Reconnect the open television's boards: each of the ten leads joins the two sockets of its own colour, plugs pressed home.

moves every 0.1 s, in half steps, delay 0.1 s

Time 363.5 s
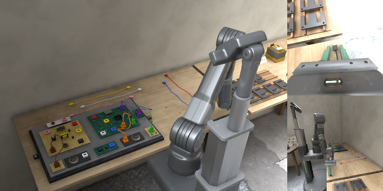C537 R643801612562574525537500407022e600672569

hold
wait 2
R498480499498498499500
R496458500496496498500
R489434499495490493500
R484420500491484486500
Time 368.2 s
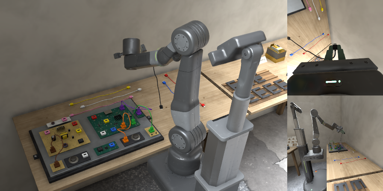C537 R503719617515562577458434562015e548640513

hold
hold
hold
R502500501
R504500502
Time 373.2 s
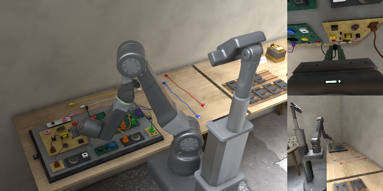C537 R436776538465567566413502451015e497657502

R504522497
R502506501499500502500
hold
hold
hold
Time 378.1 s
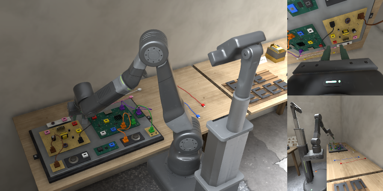C537 R436759541475589538407488466030e518646505

R500466525497530523500
R499466527497530523500
R501466528497530523500
R501468528494530524500
R500468530494530524500
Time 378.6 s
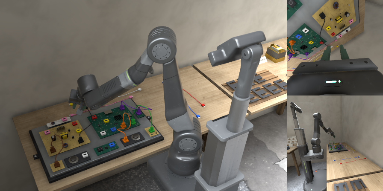C537 R436749548468584543406467495030e525644507

R499470531495530522500
R498472533495530522500
R500474534494530524500
R501476537494530524500
R501478537492530523500
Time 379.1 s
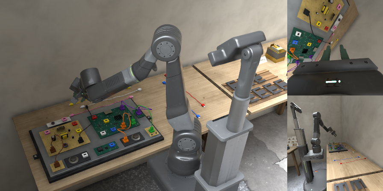C537 R435742557463579548418447523030e529643509

R498480538492530523500
R498482538493530521500
R499486540493530521500
R500492543492530523500
R499496545492530523500
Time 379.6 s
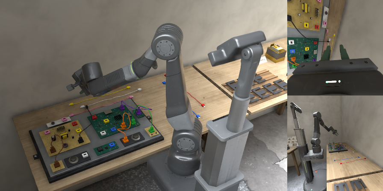C537 R434737567461575554441435548030e529643511

R499498545493530521500
R499502545491530520500
R499510545491532520500
R500516543491532520500
R500522543490530519500
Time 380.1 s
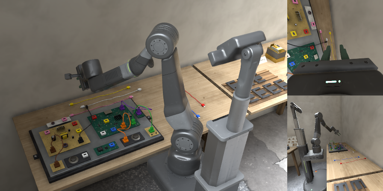C537 R434737580462572559472431566030e524644515

R501524541489530521500
R500528538489530521500
R501532537490530519500
R499538536490530519500
R500540534489530521500
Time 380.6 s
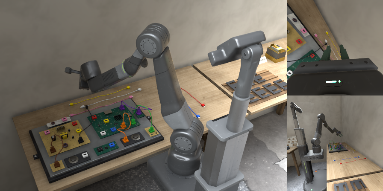C537 R433745591467571562505436577030e516648521

R500540530487530520500
R501542528487530520500
R501544528489530521500
R502546526489530521500
R501546523487530520500
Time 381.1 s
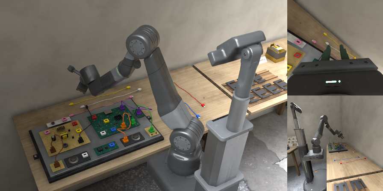C537 R432757599471572563539449577030e507654529

R501546523486530522500
R502548522488530523500
R500548521489530521500
R500548518489528521500
R502550517487528520500
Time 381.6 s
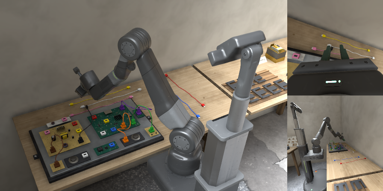C537 R432771606474574562568469566030e499661537

R503552515486530522500
R501550514486530522500
R502550513489528521500
R502552508491524518500
R502548505491518513500
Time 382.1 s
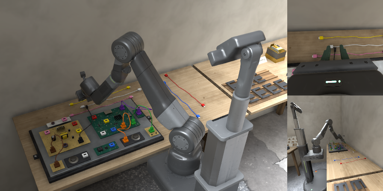C537 R432785610476577560588491547030e493669545

R503540504494512508500
R504528502497506505500
hold
hold
hold
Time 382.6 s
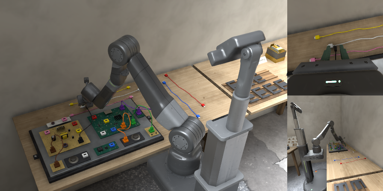C537 R432795611476578558593500538030e489675550

hold
hold
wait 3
R503506499493502496500
R504512500483502493500
R502516501481502492500
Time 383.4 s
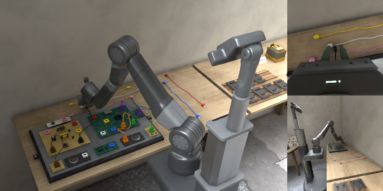C537 R432796611478580555593500537030e489675549

R503516499483502493500
R502516496488502496500
R504514497
hold
hold
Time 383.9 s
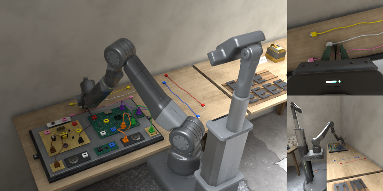C537 R432800611482587547593500536030e485677548

R503498499
R503498499500500500470
hold
hold
hold
hold
